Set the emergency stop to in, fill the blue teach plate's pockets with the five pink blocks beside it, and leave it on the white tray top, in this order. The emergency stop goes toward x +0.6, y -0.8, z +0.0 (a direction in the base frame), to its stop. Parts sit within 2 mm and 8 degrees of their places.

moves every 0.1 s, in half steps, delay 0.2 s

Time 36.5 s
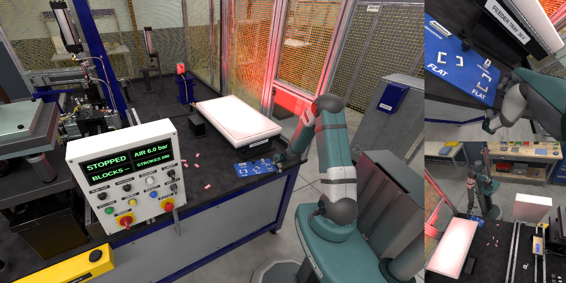C535 R591715480500600500496500600036t515512611i515581612m507544574e598581416

hold
hold
R490500491500498500500i501499501
R482500483500494500500
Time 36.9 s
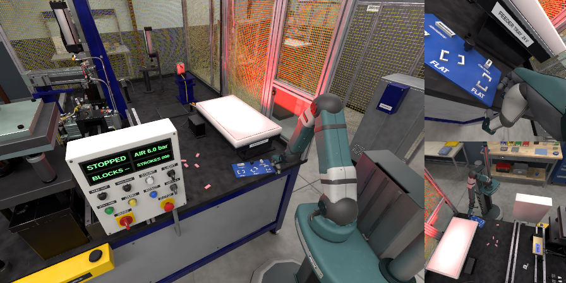C535 R589715478500600500494500600035t515512611i515580611m507544574e597581416

R468502475500492500500
R456502469500488500500
R449502467497486499500
R444502466497484499500i502498500
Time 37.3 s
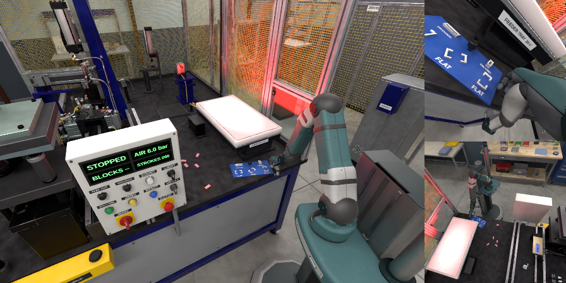C535 R585715474500600500490500600036t515512611i515582612m507544574e595580415

R443502469500484500500
R444502472500486500500
R454502477498488501500
R465502484498490501500
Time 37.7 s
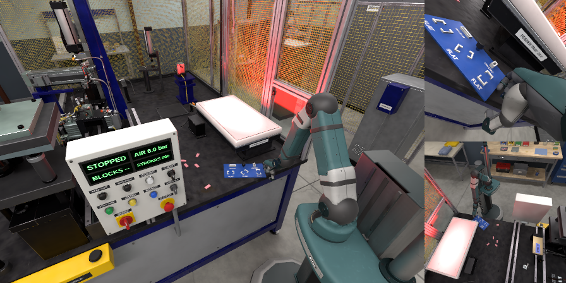C535 R575715468500600500480500598035t515512611i515580612m507544574e590579412

R478502491500494500500i501500500
hold
hold
Ri501501500
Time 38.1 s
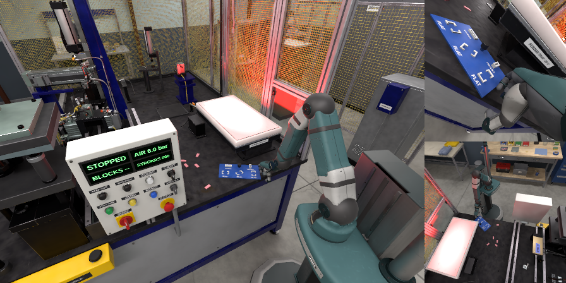C535 R569715465500600500475500597035t515512611i516580612m507544574e587578411

R494502500
R485502494500496500500
R475500489499492498500
R458500483499488498500
R445502481500484500500i500501501
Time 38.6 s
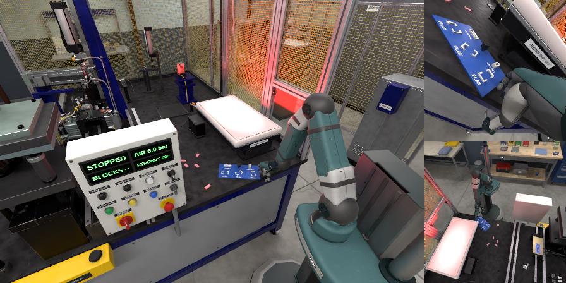C535 R568715464500600500474500597035t515512611i515581611m507544574e586578411

R437502481500484500500
R437502483498484501500
R447502486498486501500
R459502491500490500500
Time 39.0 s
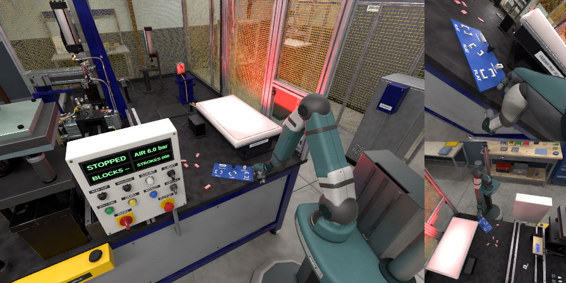C535 R559715461500600500465500594035t515512611i515581612m507544574e582578409

R475502496500494500500
Ri501501501
hold
hold
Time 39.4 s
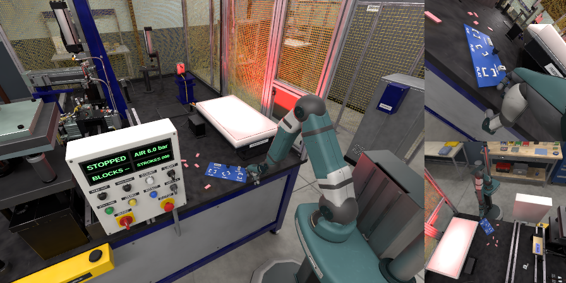C535 R551715459500600500458500591035t515512611i515581612m507544574e578579408

R490490501500498500500t501502500i501499500
R479476505503498503500t501510499i502492498m500500498
R455468517511496509500t501518497i502484495m500500497
R434468524518494515500t502522495i503479493m500500497
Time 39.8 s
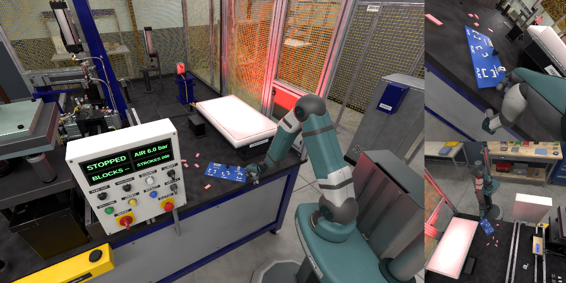C535 R549713459499600501458499591034t515513611i516580612m507544574e578578408

R415474529518494517500t502518491i503484490m500500497
R405482532517492518500t500489499i499511500m500500503
R403488531512492517500t499483501m500500502
R401494532510492516500
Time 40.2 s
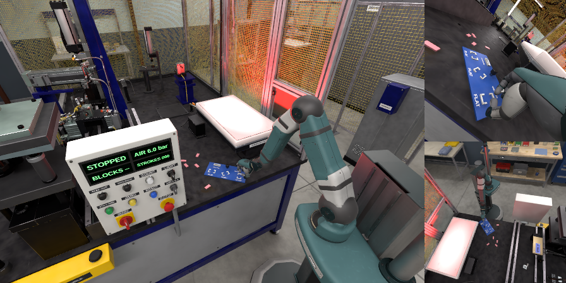C535 R534707465489599512455484588000t517536604i519558603m507544571e575578405

R401500532504492511500m500500501
R398504530498492507500
R396506531492494503500
R397508533489494498500
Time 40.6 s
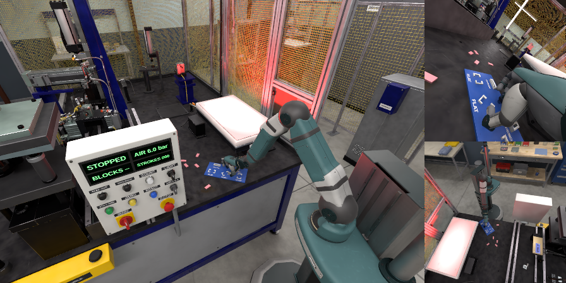C535 R513706472479597516452476584027t516518607i516576608m507544573e566583408

R398508535484494495500
R400506534482496491500
R403506533482496489500
R412506532482496489500
